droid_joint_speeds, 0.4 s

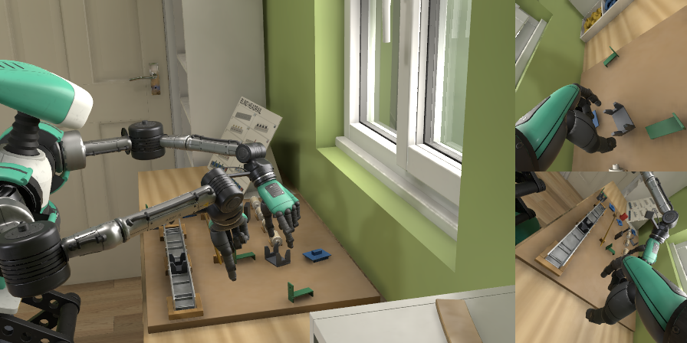R joints 126 75 -100 100 126 -73 -70, 521 -280 140, 16 0 -99, 1 100 0, 44, tips 15 6 125, 15 87 125, 6 44 74, -10 40 66, -21 39 60. L joints 109 16 -91 62 102 -53 -29, 681 -37 79, 12 5 -99, -35 94 0, 44, tips 15 -6 125, 15 -88 125, 6 -43 74, -10 -40 66, -21 -39 60. Torso joints 117. Base. Camera 377 -1413 686, 17 94 -30, 98 -19 -4

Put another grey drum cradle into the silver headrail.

[0.00, 0.00, 0.00, -0.01, 0.00, 0.00, 0.00, 0.54, 0.000, 0.000, 0.000, 0.000, 0.000, 0.000, 0.000, 0.000, 0.000, 0.000, 0.000, 0.000, 0.000, 0.000, 0.000, -0.01, 0.00, -0.01, 0.00, -0.02, 0.02, 0.02, 0.54, 0.000, 0.000, 0.000, 0.000, 0.000, 0.000, 0.000, 0.000, 0.000, 0.000, 0.000, 0.000, 0.000, 0.000, 0.000, 0.000, 0.000, 0.000, 0.000]
